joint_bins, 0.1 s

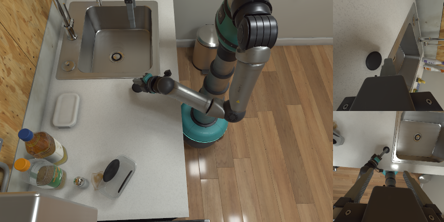R joints 123 4 -97 70 -57 97 -114, 396 63 421, 0 0 -100, 0 -100 0, 80. L joints -2 28 -19 111 42 -50 69, 419 84 54, 58 -51 -64, 47 -43 77, 0. Torso joints 414. Camera 323 687 984, -4 -43 -90, -100 4 2

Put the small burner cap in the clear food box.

128 128 128 128 128 128 128 255 127 127 127 124 128 132 125 1 128
